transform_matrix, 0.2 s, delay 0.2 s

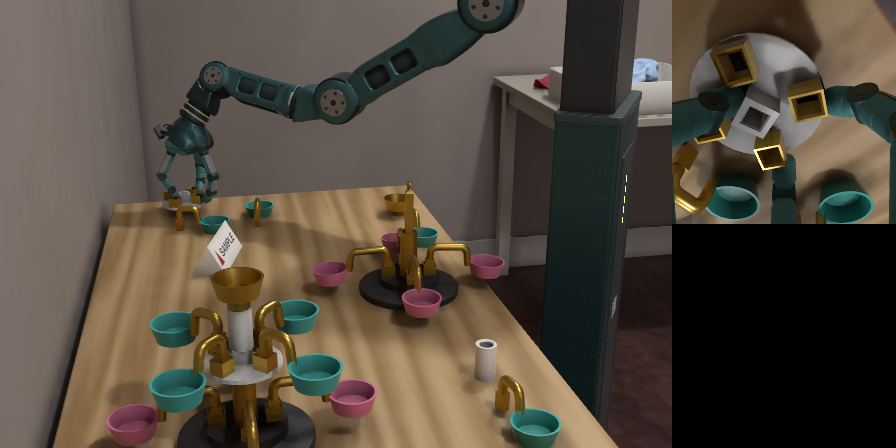R 673 108 43, -1 0 -100, -67 -74 1, 57, tips 0 -38 152, 32 18 152, -31 18 152. Base. Camera -359 1557 598, 41 -85 -34, -90 -43 -2
matrix: 0.740 -0.672 -0.007 0.673 -0.672 -0.740 -0.004 0.108 -0.003 0.008 -1.000 0.043; gripper: 0.057; thumb: 0.000 -0.038 0.152; index: 0.032 0.018 0.152; middle: -0.031 0.018 0.152
base: 0.000 0.000 0.000

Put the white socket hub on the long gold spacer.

matrix: 0.737 -0.676 -0.007 0.619 -0.676 -0.737 -0.005 0.097 -0.002 0.008 -1.000 0.053; gripper: 0.042; thumb: 0.000 -0.023 0.148; index: 0.013 0.007 0.145; middle: -0.014 0.008 0.146
